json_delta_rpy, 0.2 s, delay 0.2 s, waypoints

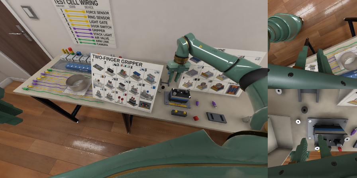R 438 -352 141, -19 6 -98, -18 -98 -2, 28. L 304 295 296, 0 0 -100, 91 40 0, 25. Base. Camera 126 -19 552, 59 -15 -80, -25 -97 0

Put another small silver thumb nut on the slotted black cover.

{"right": {"position": {"x": 17.1, "y": 26.6, "z": -10.0}, "rotation": {"roll": -1.5, "pitch": 2.1, "yaw": -15.1}, "grip": 0.29}, "left": {"position": {"x": 0.2, "y": 0.0, "z": -0.3}, "rotation": {"roll": 0.2, "pitch": 0.5, "yaw": 0.8}}, "base": {"forward": -0.1, "left": 0.4, "turn_left": 0.0}}
